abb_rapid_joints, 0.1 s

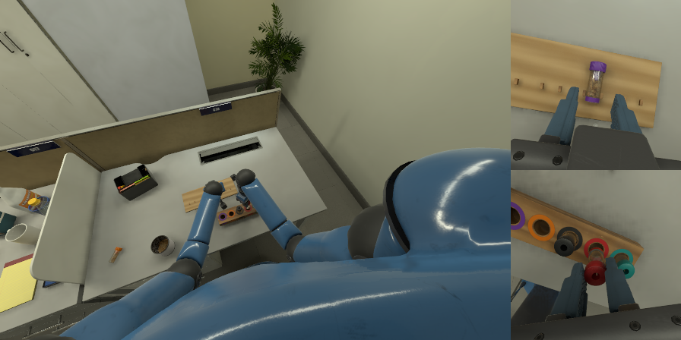R joints -16 5 96 0 -101 162, 450 -108 112, 0 0 -100, 56 -83 -1, 26. L joints -26 15 72 -16 -61 34, 590 32 80, 50 3 -87, 7 -100 0, 42. Torso joints 758. Base. Camera 98 -24 922, 53 -19 -83, -33 -94 0
T_ROB_R: MoveAbsJ [-16.1,4.7,95.9,0.3,-100.8,161.8], vmax, fine, tool0;
T_ROB_R: g_MoveTo 25.6;
T_ROB_L: MoveAbsJ [-25.6,14.6,71.7,-16.4,-60.5,34.4], vmax, fine, tool0;
T_ROB_L: g_MoveTo 42.4;
Set_torso [758.2];
Set_base [0.0,0.0,0.0];

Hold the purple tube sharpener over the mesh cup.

T_ROB_R: g_MoveTo 17.7;
